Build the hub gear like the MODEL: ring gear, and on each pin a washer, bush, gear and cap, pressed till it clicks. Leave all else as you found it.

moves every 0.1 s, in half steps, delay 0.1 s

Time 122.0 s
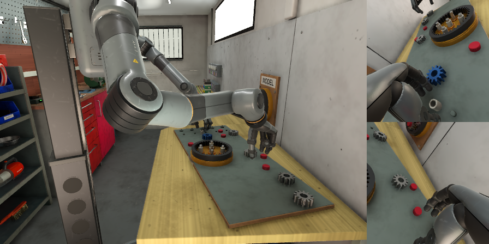C517 R565581422501600500578499563053t517512624i527582625m506582625r487540566e477523350 L523596530500600500431500572044t517483623i526423625m506423625r487460567e445488570

L500510500i500505500m500505500
L500510500t500497500i500505500m500505500
L498510500t500496500i500505500m500505500
L498510500i500505500m500505500
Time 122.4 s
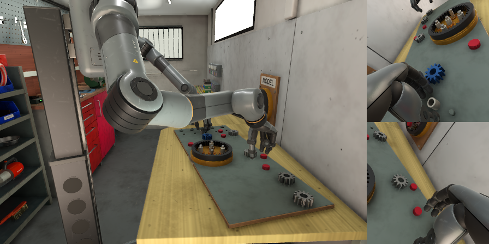C517 R565581422501600500578499563053t517512624i527582625m506582625r487540566e477523350 L523598530500600500431500572034t517480623i526429625m506429625r487460567e446490570

L500510500t500496500i500505500m500505500
L500508500t500496500i500505500m500505500
L500504500t500496500i499505500m500505500
Lt500496500i499505500m500505500
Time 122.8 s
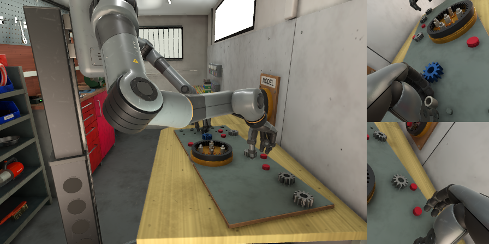C517 R565581422501600500578499563053t517512624i527582625m506582625r487540566e477523350 L523600530500600500431500572023t517475623i525435625m506435625r487460567e446491569

Lt500496500i499506500m500505500
Lt500496500i499506500m500505500
Lt500496500i499506500m500505500
Lt500501500i500501500m500505500
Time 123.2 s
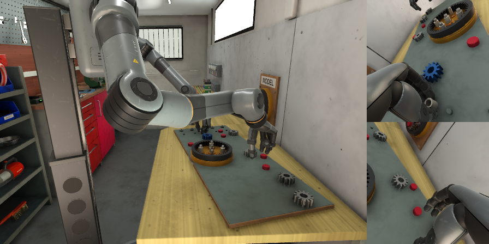C517 R565581422501600500578499563053t517512624i527582625m506582625r487540566e477523350 L523600530500600500431500572014t517471624i525441625m506441625r487460567e446491569

Lt501496499i500503499m500502499
Lt501488496i499506497m500504497r500499498
Lt502480494i499509496m500506496r500500497
Lt501485496i499507497m500505497
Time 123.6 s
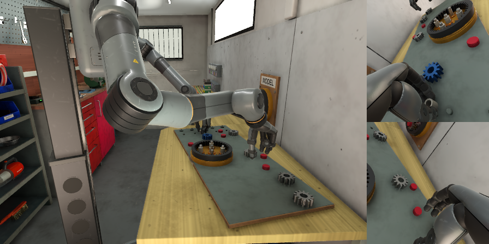C517 R565581422501600500578499563053t517512624i527582625m506582625r487540566e477523350 L523600530500600500431500572011t517470623i524443625m506443624r487459566e446491569

L500498500i499508498r500500497
L500486500r500500497e506484503
L501468496t502486496i499509497m500506497r500500497e499470508
L501450480t502485496r500500497e503462508
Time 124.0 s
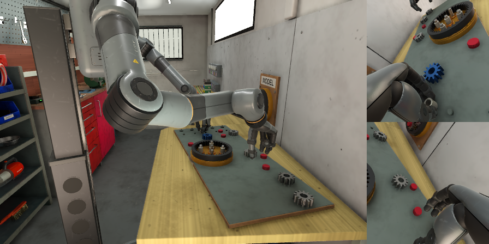C517 R565581422501600500578499563053t517512624i527582625m506582625r487540566e477523350 L523598530500600500431500572011t516470623i524443625m506443624r487460562e446490569

L500444458500506500500r500500497e503462506
L503456430500516500500e519476496
L504474408500528500500t502484495m500507497r500499498e536492485
L505488402500534500500r500499498
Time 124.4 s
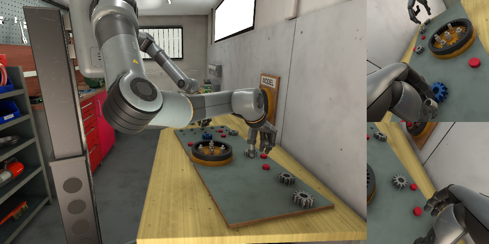C517 R565581422501600500578499563053t517512624i527582625m506582625r487540566e477523350 L524588519500600500437500577011t516470623i524443625m506443624r487460559e448483570

L505492404500536500500t502483495i499509496
L504492410500536502500i499510496r500499499
L503490416500536502500
L501492417498536500500t502482495r500499499
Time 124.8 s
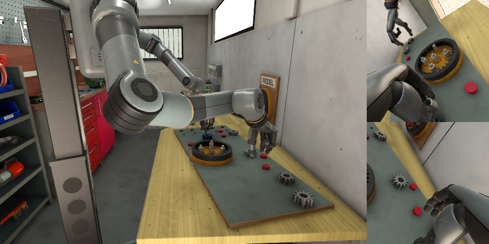C517 R565581422501600500578499563053t517512624i527582625m506582625r487540566e477523350 L525586499500600500460500592010t516470623i524443625m506443624r487458557e457485565

L503494420498536500500e541516463
L503494420500534500500t503482494m500508496
L505492420500534500500t503481494i499511496
L503492418500536500500
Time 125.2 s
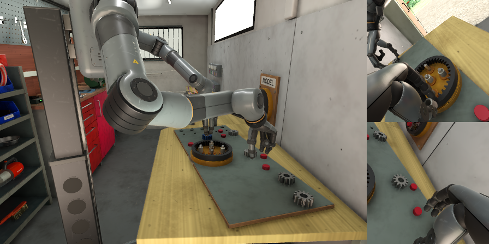C517 R565581422501600500578499563053t517512624i527582625m506582625r487540566e477523350 L525584481500600500485500599010t516469623i524443625m506443624r486458556e466489557

L503492416500536500500
L504492410500536500500e545514433
L505490406500534500500e544512425
L504492410500530500500e538514424
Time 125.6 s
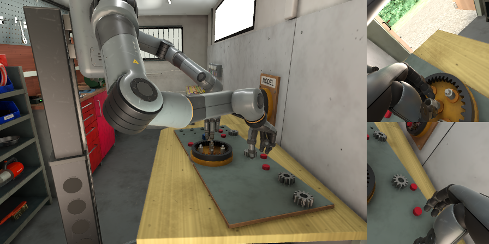C517 R565581422501600500578499563053t517512624i527582625m506582625r487540566e477523350 L526583462500600500513500599010t517469623i524443625m506443624r486458556e476493544

L503498422500524500500e529514431
L500510452500514498500
L501518480500506498500
L501516496
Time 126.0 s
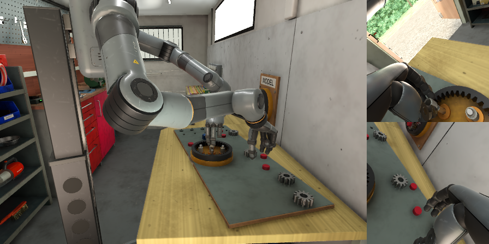C517 R565581422501600500578499563053t517512624i527582625m506582625r487540566e477523350 L527583448500600500527500596010t517469623i524443625m506443624r486458556e482496530

hold
hold
hold
hold
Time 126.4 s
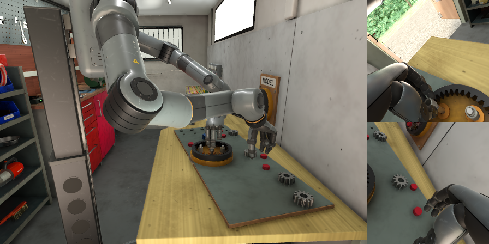C517 R565581422501600500578499563053t517512624i527582625m506582625r487540566e477523350 L527585448500600500528500596010t517469623i524443625m506443624r486458556e482498528

L498504502
L499508506
L499508504
L502508500
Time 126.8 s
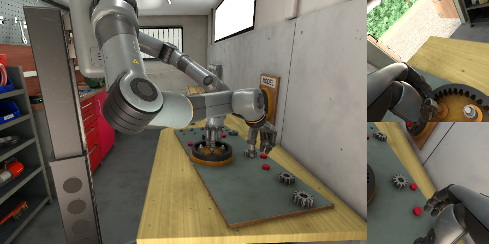C517 R565581422501600500578499563053t517512624i527582625m506582625r487540566e477523350 L527586449500600500527500596010t517469623i524443625m506443624r486458556e482498529

L500510498
L500510498
L500510500
L500512500
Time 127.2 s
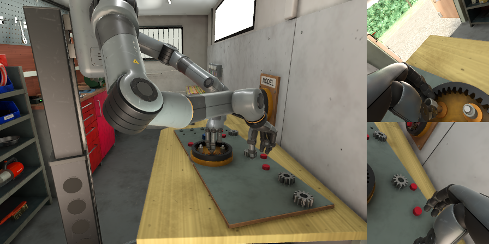C517 R565581422501600500578499563053t517512624i527582625m506582625r487540566e477523350 L527588448500600500527500596010t517469623i524443625m506443624r486458556e482500528

L500512500
L500510500
L500506500
hold
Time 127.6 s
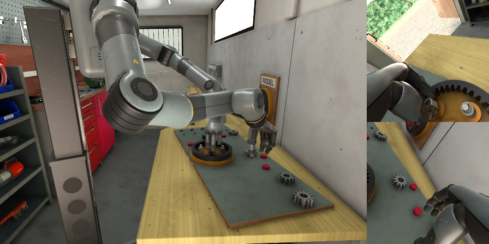C517 R565581422501600500578499563053t517512624i527582625m506582625r487540566e477523350 L527590448500600500528500596010t517469623i524443625m506443624r486458556e481501527

hold
Lt501486496i499508497m500506498
Lt500495499i500503499m500502499
Lt500501500i500499500m500499500
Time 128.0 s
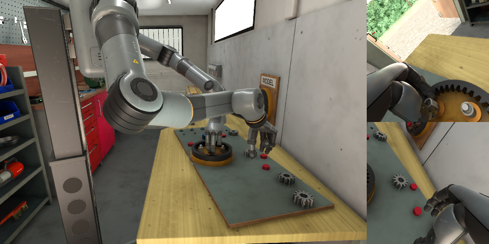C517 R565581422501600500578499563053t517512624i527582625m506582625r487540566e477523350 L527591448500600500528500596011t516469623i524443625m506442624r486458556e481501526

Lt500501500i500499500
Lt500501500i500498500m500498500
Lt500502500i500498500m500498500
Lt501504500i501494500m500494500r500501502
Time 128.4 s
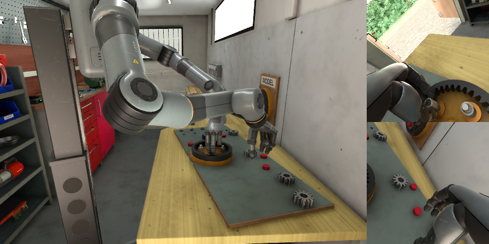C517 R565581422501600500578499563053t517512624i527582625m506582625r487540566e477523350 L527591448500600500528500596015t516472624i525440625m506440624r486458556e481501526

Li501493500m500494500r500501505
Lt500501500i500495500r500501505
Lt500498500r500501505
Lr500501505
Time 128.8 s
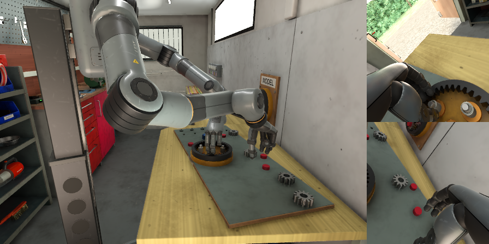C517 R565581422501600500578499563053t517512624i527582625m506582625r487540566e477523350 L527590448500600500528500596024t517475624i525434625m506434624r487459561e481501526

Lr500501505
hold
hold
L500484502t500505500i500495500m500495500
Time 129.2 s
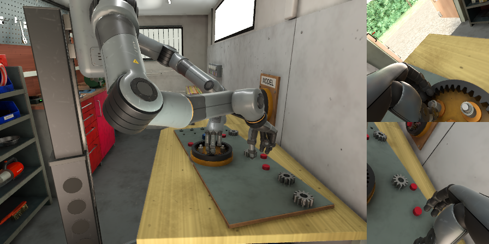C517 R565581422501600500578499563053t517512624i527582625m506582625r487540566e477523350 L527590448500600500528500596023t517473624i525434625m506434624r487460566e481501526

L499470508t500511500i501489500m500489500
L502466533500492500500t500516500i501485500m500484500
L502474559500484502500t500518500i502483500m500483500e486472557
L502488577498474502500t500518500i502483500m500483500e477474568
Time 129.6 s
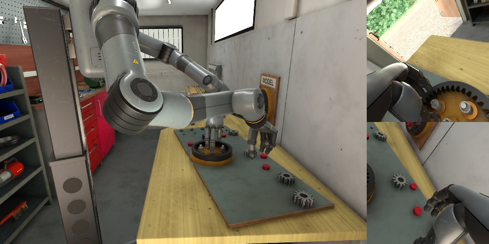C517 R565581422501600500578499563053t517512624i527582625m506582625r487540566e477523350 L527585453500600500524500597048t517485624i526421625m506421625r487460566e481498531

L501502581500468500500t500515500i501486500m500486500
L499508579500464500500m500491500
L502506573500464500500
L501506569500464500500
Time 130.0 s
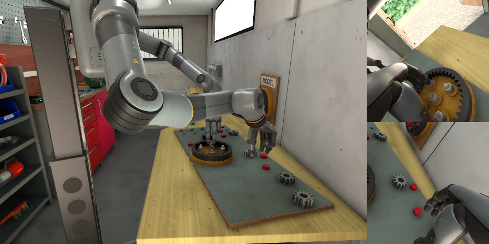C517 R565581422501600500578499563053t517512624i527582625m506582625r487540566e477523350 L527585470500600500500500600081t517502624i528405625m506405625r487460566e475494545

L501506565500464500500e470480542
L501508567500464500500e473474539
L503508567500464500500
L501508567500464500500
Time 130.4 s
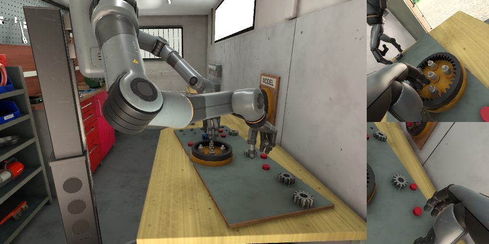C517 R565581422501600500578499563053t517512624i527582625m506582625r487540566e477523350 L528586484500600500473500596082t517503624i528405625m506404625r487460566e468489555

L501506569500464500500
L502506573500464500500
L502510575500464500500
L500516575500468500500
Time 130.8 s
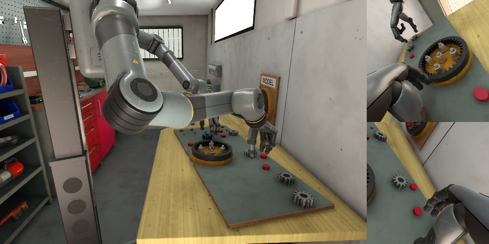C517 R565581422501600500578499563053t517512624i527582625m506582625r487540566e477523350 L528588500500600500448500585082t517503624i528405625m506404625r487460566e461486562

L501520567500474500500
L502526545500484500500
L502528518e501514496
L502518502e505508495
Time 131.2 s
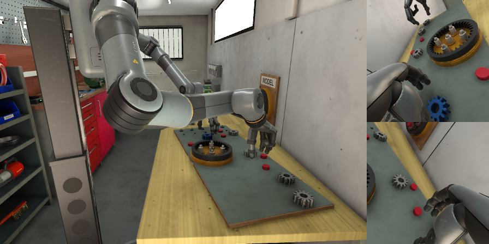C517 R565581422501600500578499563053t517512624i527582625m506582625r487540566e477523350 L528593511500600499435500576082t517503624i528405625m506404625r487460566e454488566

Le504502497
hold
hold
L498502502t500498500i500501500m500503500
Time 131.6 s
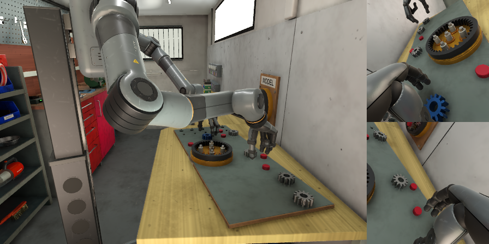C517 R565581422501600500578499563053t517512624i527582625m506582625r487540566e477523350 L529594511500600500435500576082t517503624i528405625m506404625r487460566e455489565

L500504500t500496500i500503500m500505500
L500508498500502500500
L500510498500504500500t500496500i500503500m500505500
L500510500t500497500i500503500m500505500
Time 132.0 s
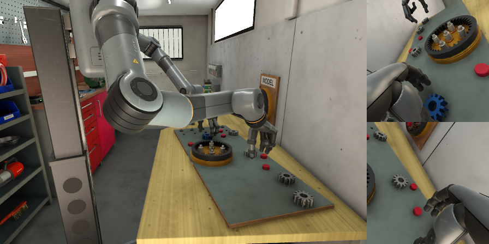C517 R565581422501600500578499563053t517512624i527582625m506582625r487540566e477523350 L529596511500600499435500576075t517499624i528407625m506409625r487460566e456489565

L500510500t500497500m500505500
L500510500t500497500i500503500m500505500
L500508500t500497500m500505500
L500508500t500497500i500503500m500505500
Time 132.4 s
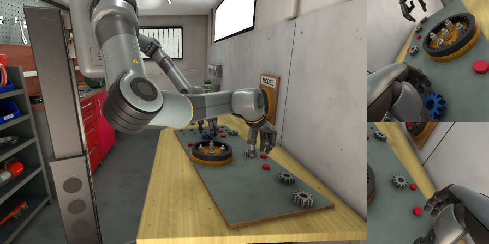C517 R565581422501600500578499563053t517512624i527582625m506582625r487540566e477523350 L529598511500600500436500577067t517495624i527411625m506415625r487460566e457490564

L500510500t500497500m500505500
L500510500t500497500i500503500m500505500
Lt500496500m500505500
Li500503500m500505500
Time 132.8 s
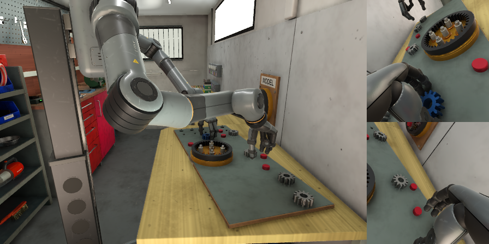C517 R565581422501600500578499563053t517512624i527582625m506582625r487540566e477523350 L529600511500600500436500577059t517492624i527414625m506421625r487460566e457491563

Lt500496500i500503500m500505500
Lt500496500m500500499
Lt500496500i500503500m500499500
Lt500501500i500504500
hold
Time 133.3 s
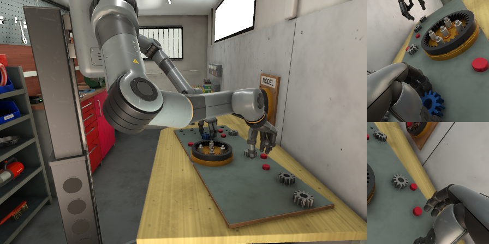C517 R565581422501600500578499563053t517512624i527582625m506582625r487540566e477523350 L529600511500600500436500577051t517488624i527417625m506423624r487460566e457491563

Li500505500
Li500505500
Li499506500
Li499506500
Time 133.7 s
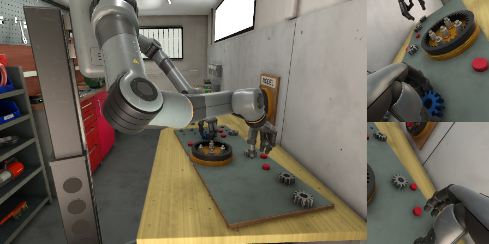C517 R565581422501600500578499563053t517512624i527582625m506582625r487540566e477523350 L529600511500600500436500577050t517489624i526424625m506423625r487460566e457491563

Li499507500
Li500504500
Lt500492499i500504499m500504499r500500499
Lt500484498i500506498m500508498r500500497
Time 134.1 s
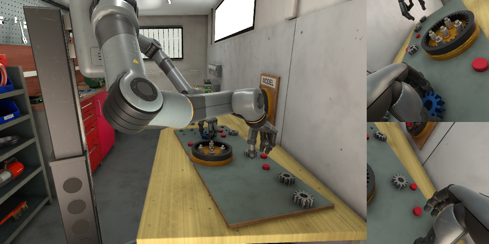C517 R565581422501600500578499563053t517512624i527582625m506582625r487540566e477523350 L529600511500600500436500577047t517489624i526429625m506423625r487460566e457491563

Lt501479497i499509497m500510497
Lr500500497
Lt502480497i499512498m500510498r500500497
Lr500500497
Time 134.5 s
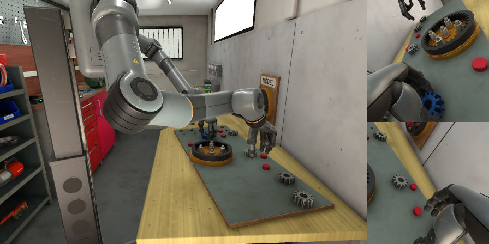C517 R565581422501600500578499563053t517512624i527582625m506582625r487540566e477523350 L529600511500600500436500577041t517486623i526430624m506426624r487460563e457491563

Lt502481497i499511498m500509498r500500497
R500500500t500499500i500501500m500501500 Lt501486498i499508498m500506498r500500497
R508504497500502500500t500494500i501506500m500506500 L500486500
R519508492500506500500t500488500i501512500m500512500 L500470498r500499498
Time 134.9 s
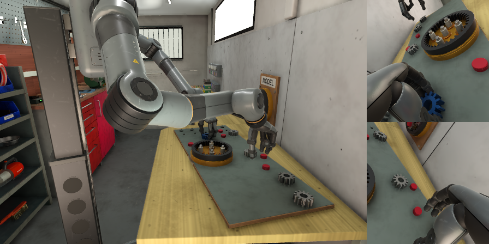C517 R565581422501600500578499563055t517511624i527582625m506582625r487540566e477523350 L529600511500600500436500577041t517486623i525431625m506427624r487460559e457491563

R534514486500512500500t500487500i501513500m500513500 L501450480t502485498
R547520480500520500500 L498438455500498500500t502484498r500499499
R558524476500526500500 L498448427500494500500t502481497i499509497m500507498r500499499
R562526474500528500500 L497468403500490500500t502479497i499510497m500508498r500499499
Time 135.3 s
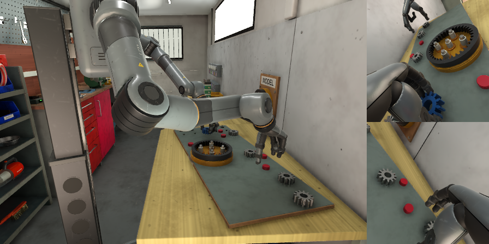C517 R574584419500600500584500554081t517498624i528596625m506596625r487540566e479525354 L529589505500600500435500576041t517486623i525431625m506427624r487459557e454489565

R562528476498526500500 L498480393500488500500m500509498r500499499
R555530479498522498500 L501482391500488500500
R534530484500514498500 L501484389500486500500r500499500
R513526492 L499484389500486498500
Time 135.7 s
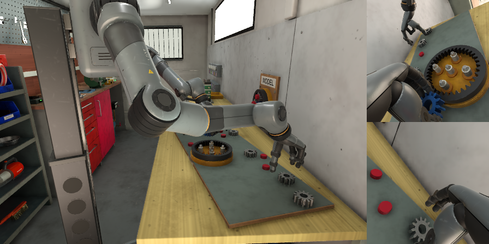C517 R586591414500600500593500538083t517497624i528596625m506596625r487540566e485529362 L529584482500600500429500570041t517486624i526431624m506427624r486458556e453502561

R502514498 L498486397500488498500e523550447
L498488407500492500500e527538449
R498500500 L499502435498494500500e518528460
L500518468e505522475
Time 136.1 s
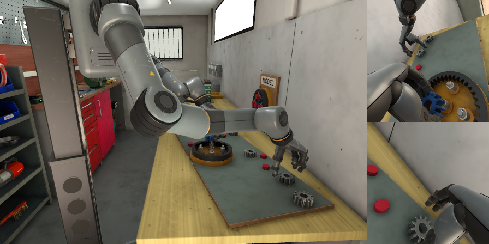C517 R587593413501600501593499537083t517497624i528596625m506596625r487540566e486531364 L529582461500600500423500564041t517486624i526431624m506427625r486457557e458513550

L499518492
hold
hold
hold
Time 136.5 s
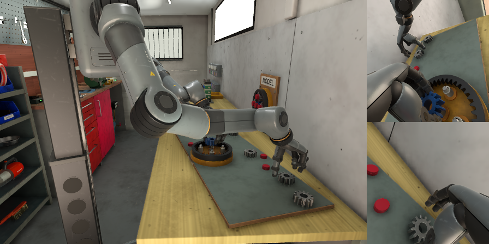C517 R587593413501600500593499537083t517497624i528596625m506596625r487540566e485531363 L529585459500600500423500563041t517486624i526431624m506427625r486457557e459516546

Rt500501500i500499500m500499500
R502504500t500506500i499494500m500493500 L500502500500502500500
R502508500t500511500i499489500m500489500 L498506500
R500510500t500501500i500500499m500499500 L498510500500504500500
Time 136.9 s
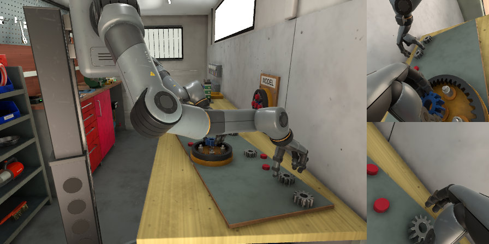C517 R587594413501600500593499537075t517501624i528592625m506592625r487540566e485531364 L529585459500600499423501564041t517486624i526431624m506427625r486457557e459516546

R498510500t500506500i500498500m500498500r500500498 L498510500
R498510500t500502500i500497500m500496500r500500501 L500510500502504500500
R500510500m500495500r500500501 L500510500
R500510500t500499500i500501500m500500499r500500501 L502508500
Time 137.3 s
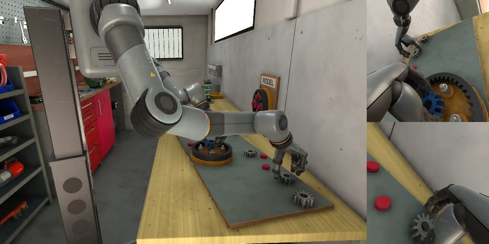C517 R587596413501600500593499537064t517507624i527587625m506587625r487540566e485531364 L528588459500600500425500566041t517486624i526431624m506427625r486457557e459516546

R500510500t500503500i500499500m500499500r500500499 L502508500
R498510500t500499500r500500499 L500508502
R498510500i500500499m500499500r500500501 L498510502
R498510500t500503500i500498500m500497500r500500499 L498510500
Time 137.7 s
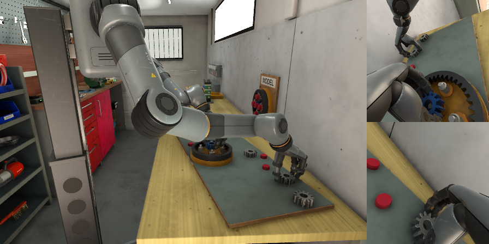C517 R587599413501600500593499537062t517507624i527586625m506585625r487540566e486532365 L529590459500600500425500566041t517486624i526431624m506427625r486457557e459517545

R500510502t500502500m500499500r500500501 L500510500
R500510502t500502500i500497501m500498500r500500499 L500508500
R498510500t500506500i500495500m500497500r500500497 L500508500
R498512500t500501500i500500499m500502500r500500501 L500506500
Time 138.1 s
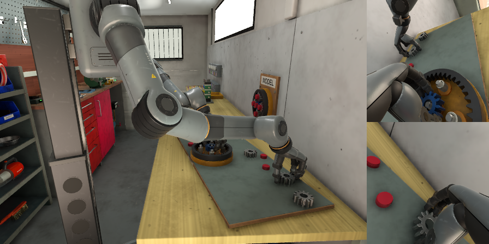C517 R587600413501600501593499537059t517508624i527585625m506583624r487540566e486532366 L529592459500600500425500566041t517486624i526431625m506427625r486457557e459518544

R500500500i500499500m500501500r500500501 L500496500
Rt501506500i500498500m500499500r500501500
Rt501507500m500497500r500500497
Rt500507500r500500497
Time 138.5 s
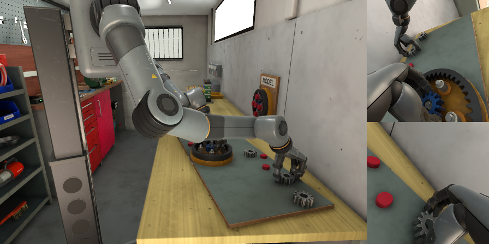C517 R588600414501600500593499537055t517511624i527583625m506583624r487541565e486532366 L529592459500600500425500566041t517486624i526431625m506427625r486457557e459518544

Rt500506499r500500497
Rr500500497
Rt500494499i500504500m500504500r500500504
R500500500t500491500
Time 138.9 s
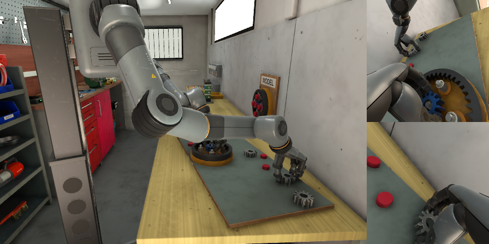C517 R587600413501600500593499537049t517516623i527581625m506581624r487540562e486532366 L529592459500600500425500566041t517486624i526431625m506427625r486457557e459518544

R498500500t500492500i500505500m500504500 L500502500
Rt500498500i500503500 L500504498
Ri500501500
hold
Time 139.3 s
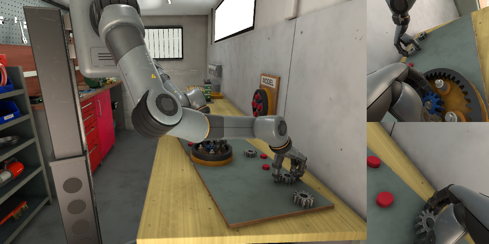C517 R587600413501600500593499537061t517508623i527586625m506585624r487540567e486532366 L529593458500600500425500566041t517486624i526431625m506427625r486457557e459518544

Ri500499500
Lm500510497
R500498500t500504500i500497500m500498500 Lt502484498i499508499m500508498
R502494500t500506500i500495500m500495500 Lt501495500i500503500m500503500
R502488500t500506500i500495500 Lt500501500i500499500m500499500
R502490502t500505500i500495500m500495500 Lm500499500
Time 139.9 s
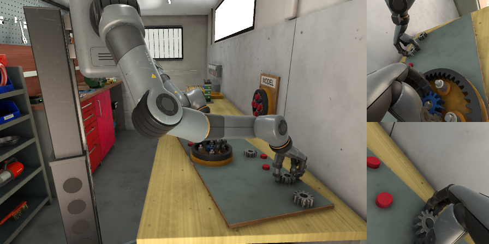C517 R587599413501600500593499537053t517512623i527582625m506582624r487540567e486532366 L529593458500600500425500566042t517487624i526430625m506427625r486457557e459518544

Rt500504500i500495500m500495500 Lt500501500i500498500m500498500
Rt500504500i500495500 Lt500502500i500498500m500498500
Rt500499500i500495500m500501500 Lt500504500i501493500m500494500r500501501
Ri500495500m500501500 Lt500503500i501491500r500501505
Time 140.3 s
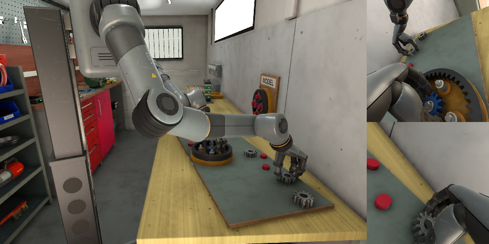C517 R588598414501600500593499537046t517515623i526576625m506578625r487540567e486532366 L529593458500600500425500566047t517489624i526428625m506424625r486457557e459518544

Rt500504500i500499500m500498500 Lt500499500r500503507
Rt501512499i500496499m500494499r500500498 Lt500496500i500497500r500502507
Rt501519497i499493498m500491498r500500497 Lr500501505
Rt501519497i499491499m500490498 Lr500500503
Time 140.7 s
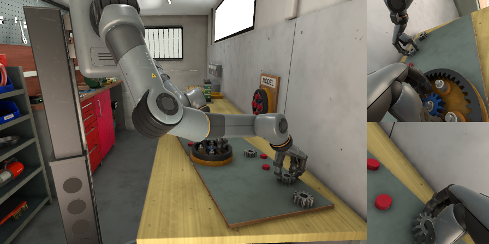C517 R588598414501600500593499537042t517517623i526574624m506577624r487540566e486532366 L529593458500600500425500566053t517488624i527420625m506419625r487460564e459518544

Rt501519496i499490498m500489497r500500497
Ri499490498r500500497
Rr500500497
R500496500r500500497 L500498500t499502500i500497500m500498500
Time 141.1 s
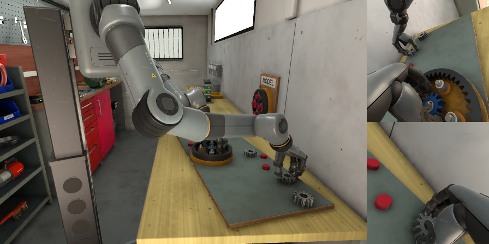C517 R588598414501600500593499537040t517518623i526573624m506576624r487540562e486532366 L529593458500600500425500566052t517487624i527420625m506419625r487460566e459518544

R500484500 L500486502t499508500i501492500m500492500
R498468502m500490498r500501497 L503472508t500514500i501486500m500487500
R485450510 L518472533500496500500t500513500i501487500m500487500
R467440520 L530480559500492500500m500492499
